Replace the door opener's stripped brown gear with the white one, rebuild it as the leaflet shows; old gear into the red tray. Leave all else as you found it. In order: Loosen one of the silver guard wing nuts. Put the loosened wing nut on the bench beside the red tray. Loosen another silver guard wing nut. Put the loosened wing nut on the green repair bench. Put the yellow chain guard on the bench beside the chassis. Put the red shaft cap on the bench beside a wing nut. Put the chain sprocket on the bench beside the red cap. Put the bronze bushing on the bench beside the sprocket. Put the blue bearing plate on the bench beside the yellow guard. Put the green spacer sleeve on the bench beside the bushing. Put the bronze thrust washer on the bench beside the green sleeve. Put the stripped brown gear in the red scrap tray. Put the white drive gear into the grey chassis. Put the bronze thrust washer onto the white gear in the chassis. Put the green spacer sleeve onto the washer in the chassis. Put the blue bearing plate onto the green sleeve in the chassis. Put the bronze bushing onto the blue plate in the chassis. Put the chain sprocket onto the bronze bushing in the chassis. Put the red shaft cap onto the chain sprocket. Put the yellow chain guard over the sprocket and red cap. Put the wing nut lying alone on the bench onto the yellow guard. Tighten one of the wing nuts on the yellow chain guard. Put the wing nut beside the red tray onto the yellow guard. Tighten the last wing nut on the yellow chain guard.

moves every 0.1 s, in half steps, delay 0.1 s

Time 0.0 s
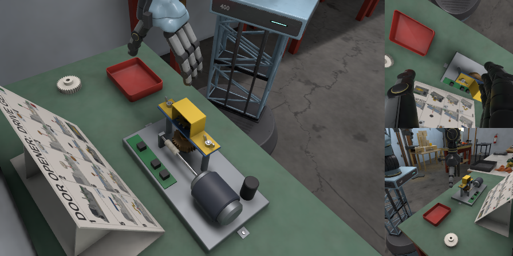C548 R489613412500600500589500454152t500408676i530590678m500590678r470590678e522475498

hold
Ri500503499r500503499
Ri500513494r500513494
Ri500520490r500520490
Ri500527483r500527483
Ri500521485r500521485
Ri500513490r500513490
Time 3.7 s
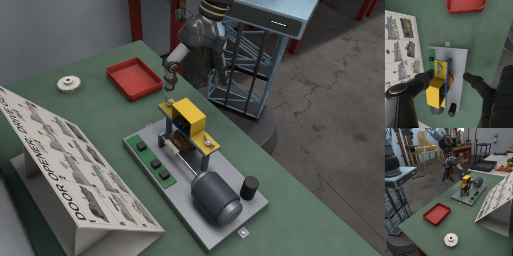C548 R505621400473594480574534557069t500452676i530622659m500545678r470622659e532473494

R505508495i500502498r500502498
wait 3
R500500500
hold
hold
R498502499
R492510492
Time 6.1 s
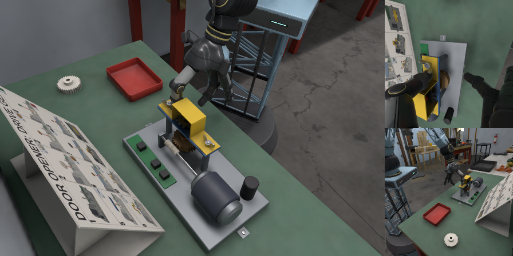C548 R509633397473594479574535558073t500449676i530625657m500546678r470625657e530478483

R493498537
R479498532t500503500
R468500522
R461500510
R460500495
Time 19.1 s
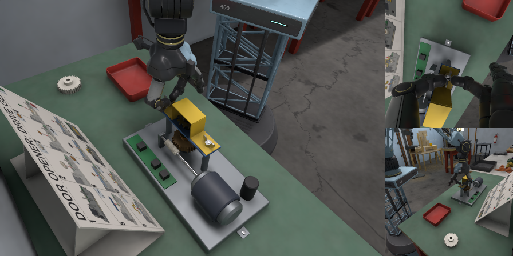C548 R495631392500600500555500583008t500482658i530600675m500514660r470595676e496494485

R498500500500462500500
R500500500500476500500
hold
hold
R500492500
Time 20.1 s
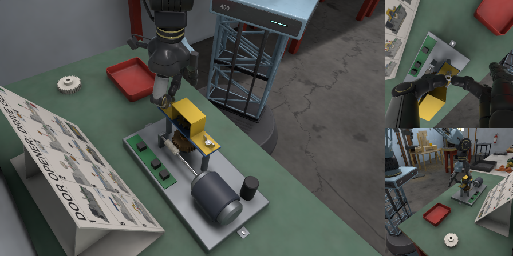C548 R495628393500600499536501593008t500482658i530599675m500514660r470594676e493494489

R505488573500518500500
R505522587500522498500
R505548589501524498500
R505558587502526500500
R506560583500526500500
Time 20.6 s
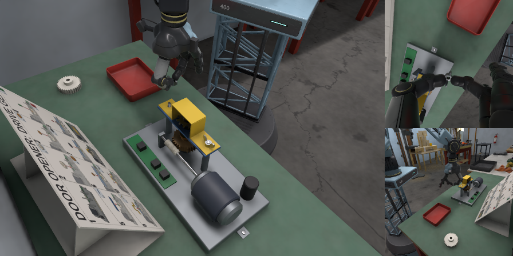C548 R496631412500600500552500585008t500482658i530599675m500514660r470594676e499486499

R506562583500526500500
R506562583502524500500
R506562583502524500500
R505564581500526500500
R506564577500528500500
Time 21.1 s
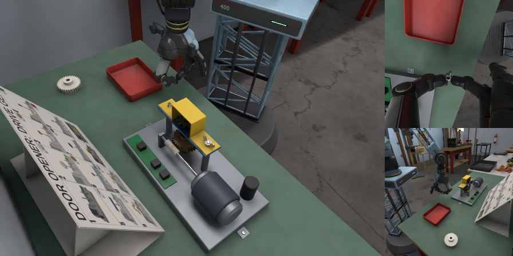C548 R498647434500600500570500571008t500482658i530599675m500514660r470594676e502484501

R505566563502520500500
R505564546502510500500
R502552526500504500500
R502534510
R500516500
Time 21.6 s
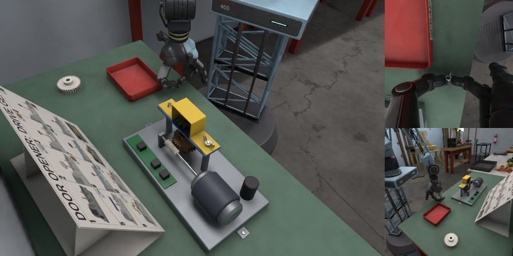C548 R499662446501600499579500561008t500482658i530599675m500514660r470594676e500487495

hold
R500500500
hold
hold
R500504500
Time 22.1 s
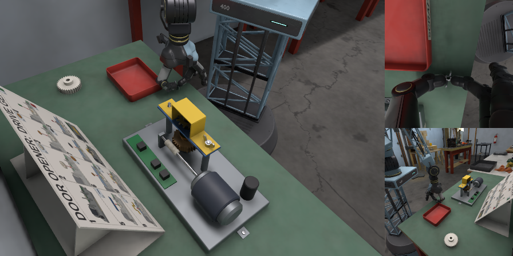C548 R499664446500600499579500562008t500482658i530599675m500513660r470594676e500488492

R500508500
R500510500
R500508500
R500500500
hold
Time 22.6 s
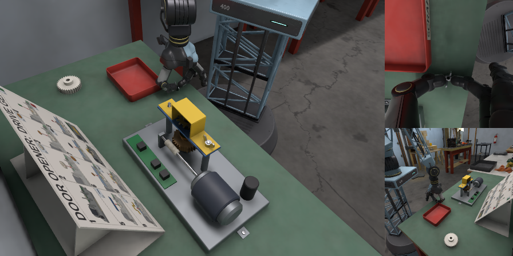C548 R499665446500600499579500562008t500482658i530599675m500514660r470594676e499489491

hold
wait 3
Rt500506497m500492496
R500500500500502500500t500502499m500497499
Rt500499500m500501500
hold
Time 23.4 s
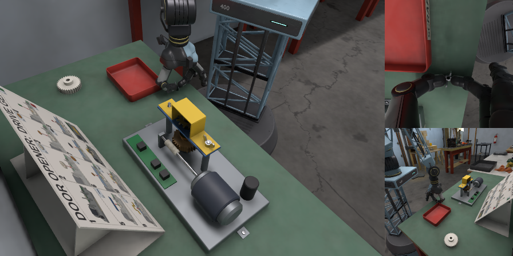C548 R499665446500600500579500561008t500482658i530599675m500514660r470594676e499489491

Rt500498500
Rt500497500i500507496m500504500r500509496
Rt500496500i500514491m500506500r500519490
Ri500514491r500517490
Ri500514490r500518488
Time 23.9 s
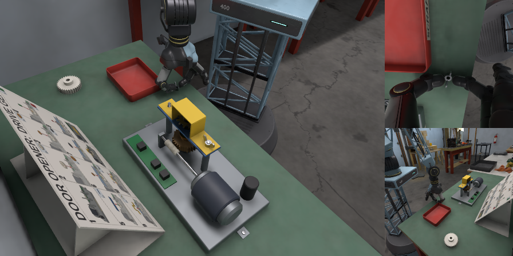C548 R499665446500600500579500561016t500479658i530609669m500518660r470607670e499489491

R500496500i500512490r500513490
R500478500i500509492r500510493
R501456498t500499500i500506495m500501500r500505496
R508434482500500502500t500495500m500505500r500502498
R515424459499500504500t500492500m500508500
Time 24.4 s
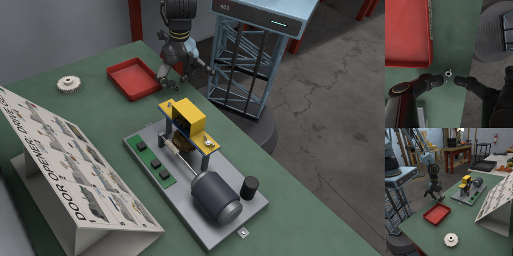C548 R499659445500600499579500561020t500477658i530624657m500521660r470624658e501487495

R526422436495500505500t500489501m500510500
R530426423494500508500t500489501m500511501r500503497
R535428415494500508500t500488506m500511506r500503497
R536430413494500508500t500488511m500511511r500503497
R534430413492500508500t500489514m500511514r500506494
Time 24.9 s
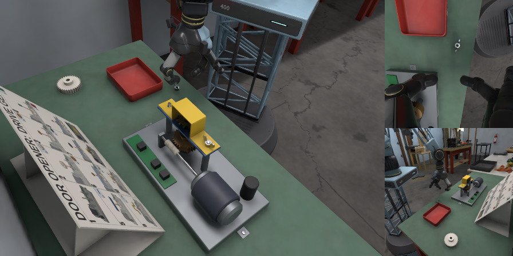C548 R506639427494600496579508561051t500462661i530625657m500537664r470618663e514478499

R533430416492498508500t500492512m500506511
R534430413494498508500m500504506
R535430415494500508500
R534430413492500508500
R535430415492500508500
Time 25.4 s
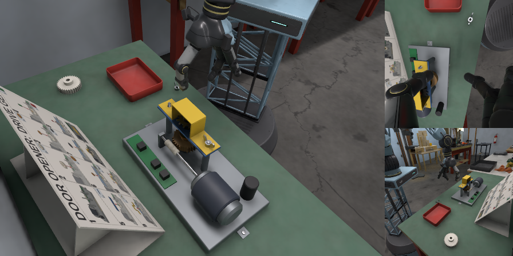C548 R514621405486599490578517560072t500451676i530625657m500547678r470619662e525474497

R536438411492500510500t500500499
R535454407492500510500
R538492404492498510500
R537530409490500511500
R532562420490500511500
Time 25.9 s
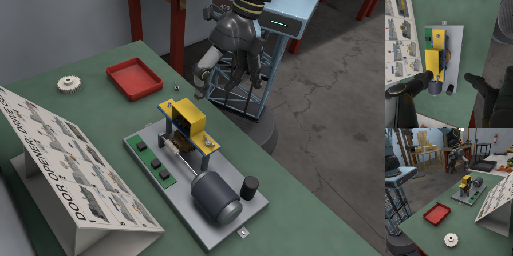C548 R523611382478596483576527559072t500451675i530625657m500547678r470619662e530476488

R527572434492500510500
R520564454493498506500
R514546472
R507524488
R505512495
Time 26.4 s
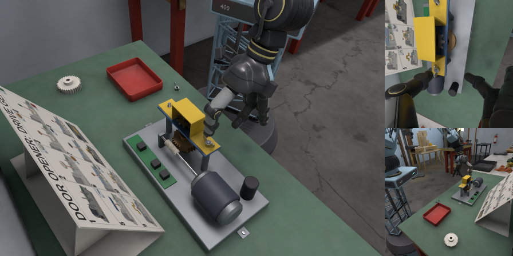C548 R529626368473594479574534558072t500451675i530624657m500547678r470619662e530485469

hold
hold
hold
hold
hold
R486508485
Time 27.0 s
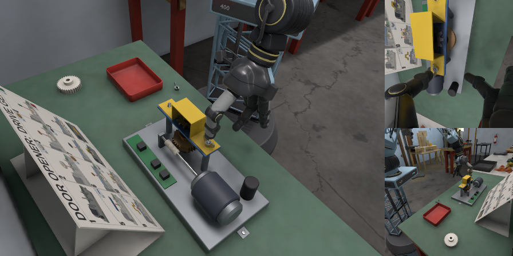C548 R529627368473594479574534558072t500451675i530624657m500547678r470619662e530485468

R477516473502502501500
R477532473
R490538484
R506528492
R517510492
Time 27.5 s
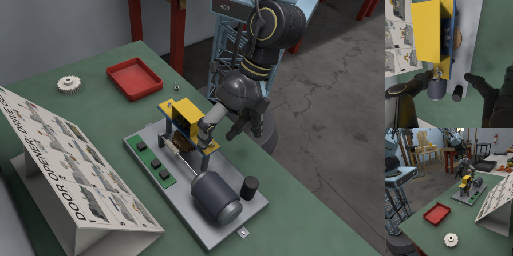C548 R525632363473594480575534558072t500451675i530624657m500547678r470619662e528490462

R522500497
R523498501
R524500506
R525500510
R522500515
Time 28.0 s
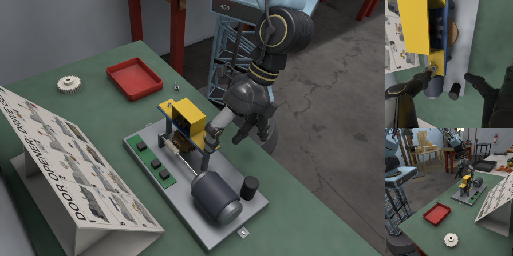C548 R530634363473594480574534558074t500450675i530624657m500547678r470619662e530491460

R519500520t500503501
R513500530e502488516
R507498535
R493498539t500504500
R481498533
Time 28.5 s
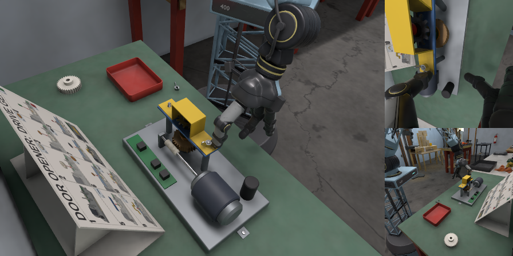C548 R534634368473594480574534558073t500450676i530624657m500547678r470619662e532488463

R470500522
R462500511
R458500498
R461500485t500498500
R471500472
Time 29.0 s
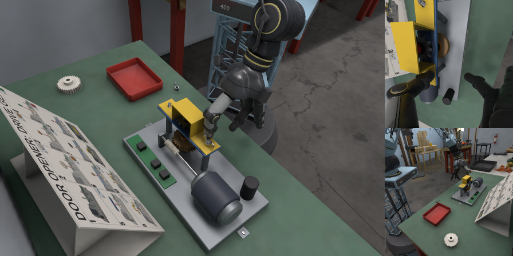C548 R527633373473594480574534558069t500455676i530624657m500547678r470619662e530486467

R481500464t500495500
R496500460t500495500
R509500463t500495500
R523500470t500495500
R532498480
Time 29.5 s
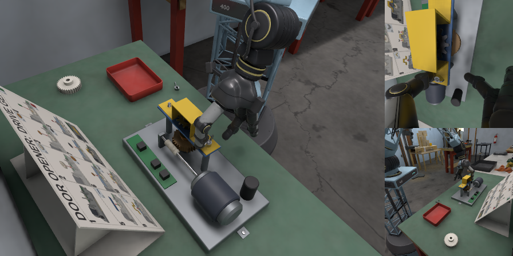C548 R524634365473594480575534557072t500452676i530624657m500547678r470619662e527490463

R540500494
R539500509
R534500522t500502500
R528498530t500503500
R513500538t500505500
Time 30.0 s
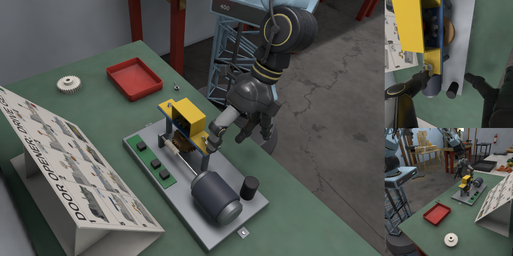C548 R532633364473594480574534557077t500447676i530624657m500547678r470619662e531490461

R499498539
R482500535500500500500t500506500
R472498528
R463500515
R462500505
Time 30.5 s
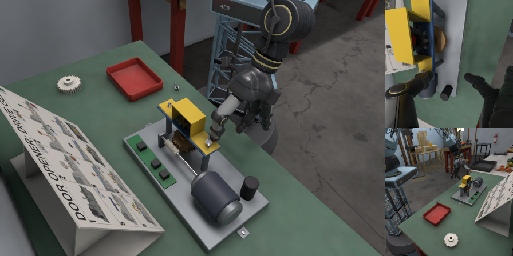C548 R532633372473594479574535558071t500453676i530624657m500547678r470619662e532486466

R473500498
Rt500498500
R498500499t500497500
Rt500496500
R497500497t500495500
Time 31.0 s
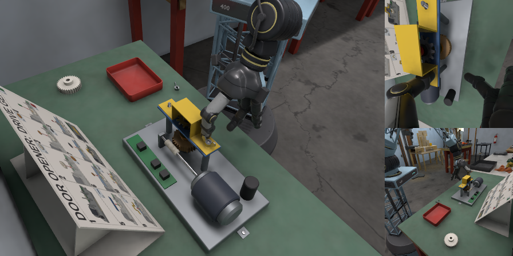C548 R527633373473594479574534558068t500455676i530624657m500547678r470619662e530486467

R487500489t500494500
R478500477t500494500
R479500466t500494500
R490500461t500494500
R506498464t500496500
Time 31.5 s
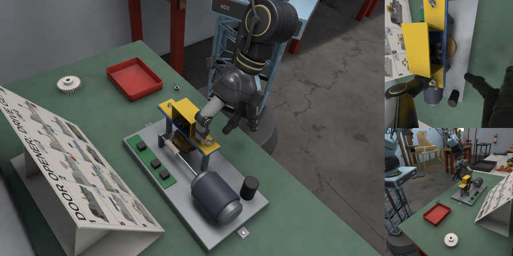C548 R523633369473594480574534558072t500452675i530624657m500547678r470619662e528488465

R519500469
R529500476
R538500489t500500501e507504488
R538498505t500501501
R537500518t500503501
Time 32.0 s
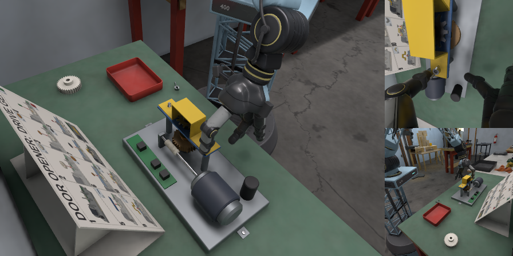C548 R528633362473594480574534557077t500447676i530624657m500547678r470619662e529491461

R529500528t500504500
R519500536t500506500
R502498541t500506500
R489500540t500506500
R475500531t500505499
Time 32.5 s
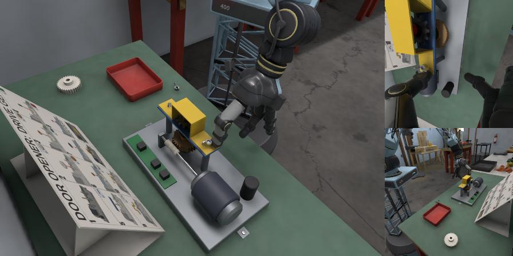C548 R534633369473594479574534558074t500449676i530625657m500547678r470619662e532487464

R465500519
R460500506
R459500492
R464500478t500498500
R474500469t500496501
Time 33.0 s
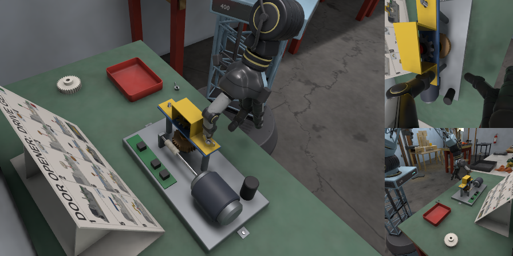C548 R527633373473594479574534558067t500456675i530624657m500547678r470619662e530486467

R487500462t500494501
R501500461t500494501
R516500465t500494501
R528498472t500495500
R538498487
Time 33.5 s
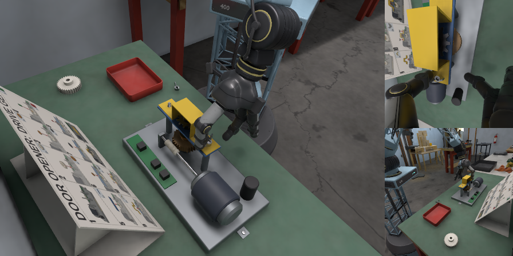C548 R524633364473594480574534558072t500451676i530624657m500547678r470619662e527490462

R541500498
R536500514t500501500
R533500525t500503500
R521498536t500504500
R508498539t500505500
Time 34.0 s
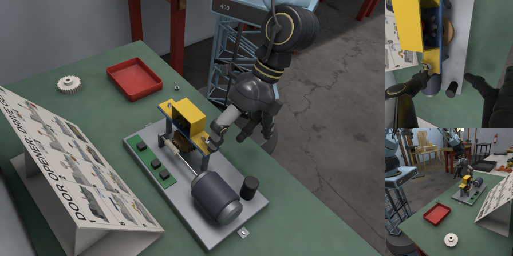C548 R533633365473594479574534558077t500447676i530624657m500547678r470619662e532489461

R491500537t500505500
R477500532t500505500
R468500522
R462500511
R460500495
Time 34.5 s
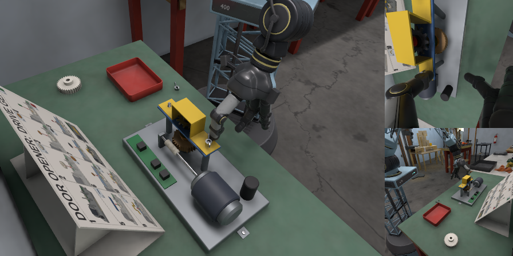C548 R531633373473594479574535558070t500453676i530624657m500547678r470619662e532486466

R461500483
R471500472t500497500
R481500465t500495500
R491500473t500495500
R497498488t500495500
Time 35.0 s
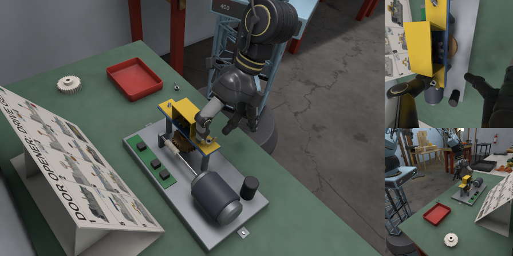C548 R523633369473594480574534558069t500455676i530624657m500547678r470619662e528488465

Rt500496500
Rt500496500
R501500498
R507500486e492510494
R512500474t500499500e494514485
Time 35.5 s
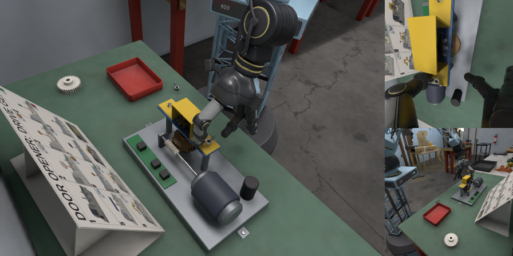C548 R523633367473594480574534558073t500450676i530624657m500547678r470619662e528488464

R518500473
R520500481
R518500491t500501500
hold
R498500499t500502500
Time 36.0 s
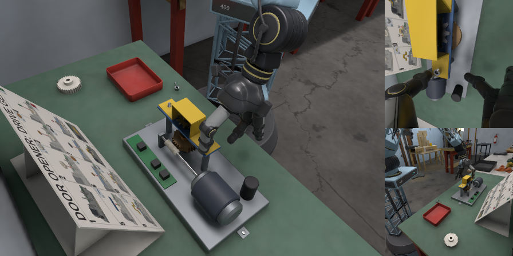C548 R527633362473594480574534558075t500449676i530624657m500547678r470619662e528491461

R488500501t500503500
R479500505
R475500508
R478498510501502498500
R483500506503504495500t500502497m500498497
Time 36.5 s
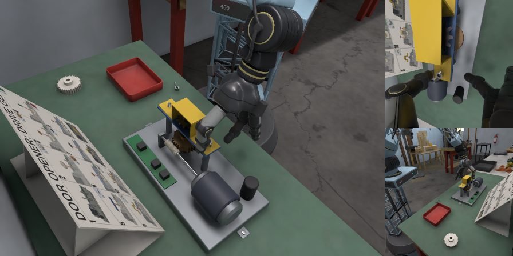C548 R523633363473594479574534558073t500451676i530624657m500547678r470619662e527491462

R487500499506508492500t500506492m500494492
R492502492508510490500t500508488m500491488
R493502489508510490500t500510485m500491486
R492502492508508490500t500510489m500491491
R494500491505508488500m500491495
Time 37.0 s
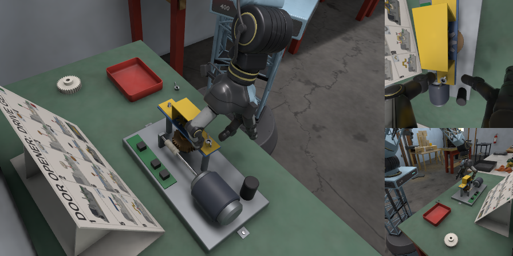C548 R521633363478596486580526554053t500460664i530624657m500536665r470619662e521494461

R494502491505510488500t500504498m500490499
R494502493507510488500t500503500m500490500
R499502494507510488500t500503501m500495500
R497498495506510490500t500505501m500501499
R495494495506510490500t500506501
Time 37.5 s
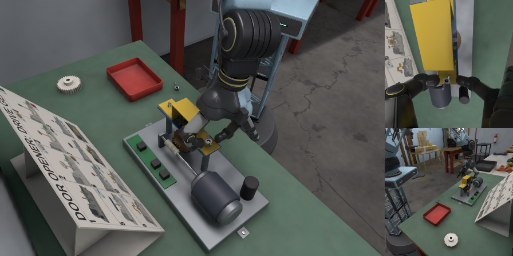C548 R520634361487599493586515549033t500469657i530624657m500525661r470619662e515499459

R495494495505508488500
R497494497505508488500t500504500
R498496500505510488500t500503500
R498494499505510488500t500503500
R496496499504510491500t500503500
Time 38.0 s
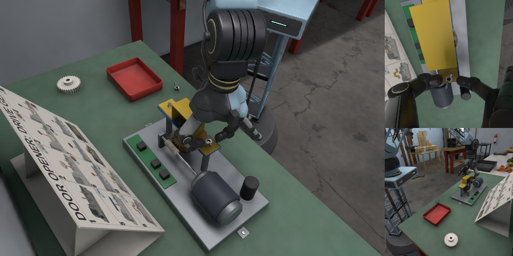C548 R519632360496600499591504542028t500475658i530624657m500526660r470619662e510502458

R498498499501510496500t500503500
R500500500500510500500t500499499i500499501m500497499r500505495
R502498501500508500500t500499499i500500499m500499500r500506495
R502498501500508500500t500501500m500496501
R502498501500508500500i500501499m500496500
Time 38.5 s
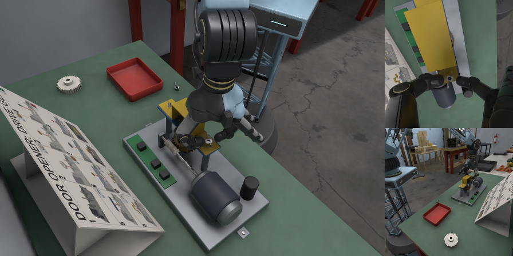C548 R519632360500600500594500534024t500477658i530624658m500525659r470620662e509503458

Rm500495500
Rt500500499m500498499
Rt500502499i500496504m500495498r500498502
Rt500501500i500500501m500498500r500500499
Rt500501499i500499501m500497499r500499500
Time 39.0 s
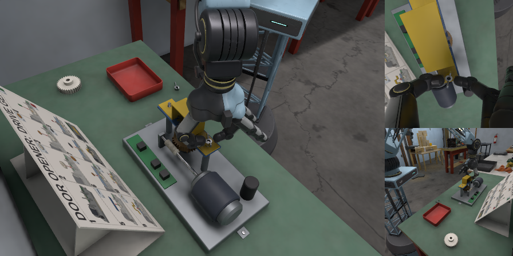C548 R519632360500600500595500530018t500479657i530624657m500520659r470624657e509502458

Rt500500501i500501499m500501501r500502498
Rm500500501r500503497
Ri500503497m500501501r500503497
Rr500503497
R502498501r500503497
Rt500502499i500502498m500499500r500506495
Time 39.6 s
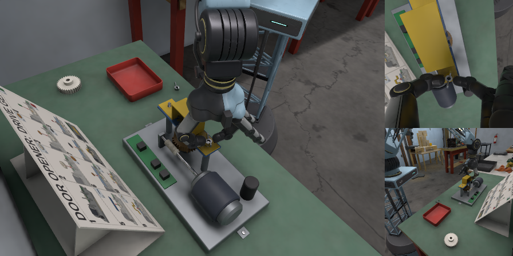C548 R519632360500600500595500530016t500479658i530622659m500519660r470619662e509503458

Rt500505499m500495500
hold
Rt500504500i500503497m500495500
Rt500499500m500495500
R502500500t500500499m500498499
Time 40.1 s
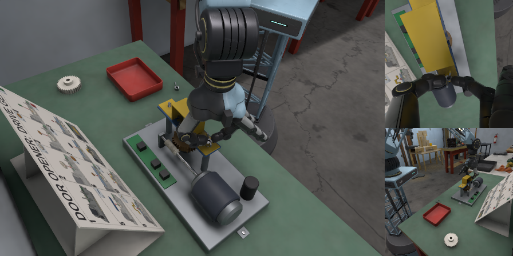C548 R519631360500600500595500530009t500482658i530621660m500514660r470624657e509502459

Rt500503498i500501499m500495497r500498502
R500500500t500506497i500497502m500492495r500494505
R500500500500498500500t500507497i500494505m500491495r500490508
R500500500500484500500i500494505m500490494
R500498500500470500500t500507496i500495503r500492506
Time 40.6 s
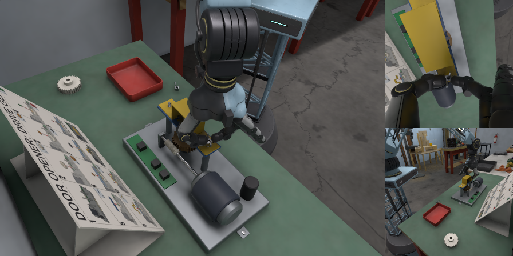C548 R519631360500600500595500532008t500482658i530614666m500514660r470617664e509502458

R500498500500462500500i500496503m500489494r500492505
R500498500500462500500i500496503r500492505
R500498500500462500500i500495503r500492505
R500498500500462500500i500498501r500492505
R500498500500462500500r500492504
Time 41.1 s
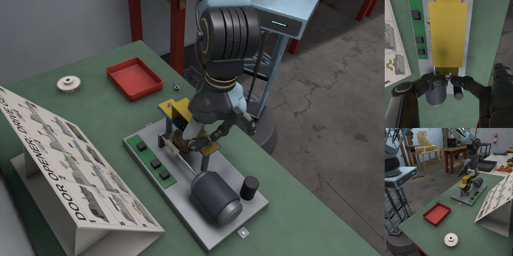C548 R520631360500600500579500561008t500482658i530606671m500513660r470605671e506504459

R500498500500462500500i500497501r500495502
R498498500500460500500i500496502r500496501
R498498500500460500500i500495503r500496502
R498498500500462500500i500494503
R500500500500466500500
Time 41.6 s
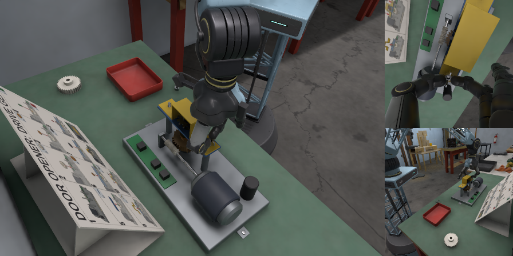C548 R519631360499600500553500584008t500482658i530602673m500514660r470596676e502506460

R500500500500478500500
R500500500i500497501
hold
Ri500497501
hold
R500492500
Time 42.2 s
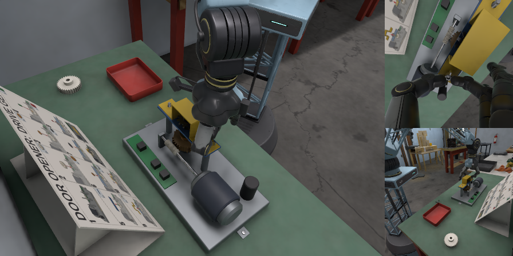C548 R519631361499600500542500591008t500482658i530595676m500514660r470595676e500508460

R500486500
R500482500
R504482499e498496507
R527474491500504500500
R558468484500510500500
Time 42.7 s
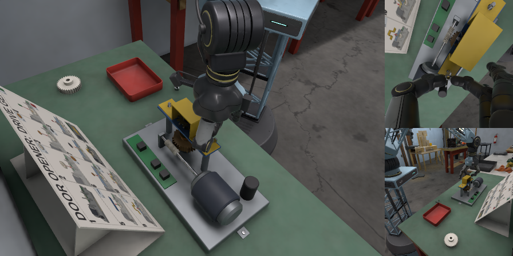C548 R520627360499600500542500591008t500482658i530594676m500513660r470595676e500506461

R586488473500516500500
R600522469500520500500
R599548467500522500500
R598556470500522500500
R596558470500522500500
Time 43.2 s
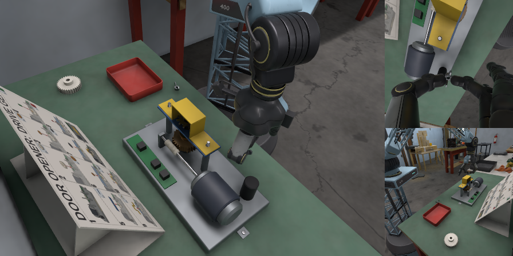C548 R542630353499600500556500583008t500482658i530594676m500513660r470595677e511507452

R594562471500522498500
R594562471498520499500
R594562471498520500500
R594562471498522500500
R590566472500522500500e553550446
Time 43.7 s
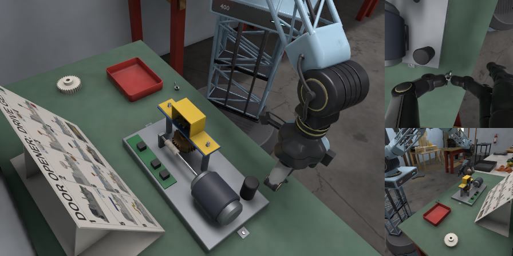C548 R566646345499600501571500570008t500482658i530594676m500513660r470595677e525516437

R575568478498518499500e544550452
R557568482498512499500
R533554490
R512536497
R498518500
